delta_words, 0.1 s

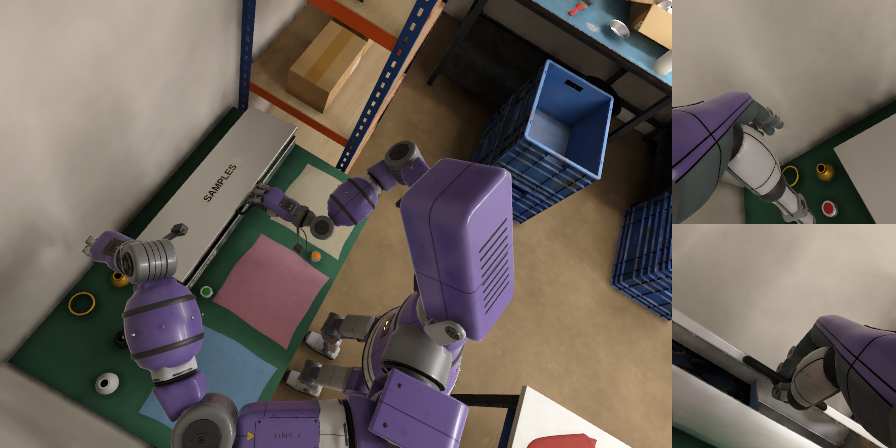R 22 1064 506, -65 68 34, -61 -73 32, 0, tips 15 40 124, 21 52 126, 4 49 125, -13 56 121. L -232 893 262, 0 100 0, 90 0 -44, 96, tips 15 12 123, 21 -106 124, 4 -106 125, -13 -107 122. Base. Camera 1175, 23 89 39, 97 -25 0

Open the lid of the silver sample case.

R left 3 up 13 away 1 tipaway 0t501511496i499491496m500498499r500500500 L right 0 B500500500
